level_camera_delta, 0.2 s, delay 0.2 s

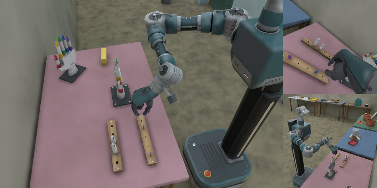R -26 736 550, -7 100 -3, -98 -8 -19, 6, tips 15 32 125, 16 62 126, 6 44 74, -10 40 66, -21 39 59. Base. Camera 856, -3 74 67, 100 4 0

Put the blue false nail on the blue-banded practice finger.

R506561489501499499501t500500500i500500500m500500499r500500500l500500500 B500500500
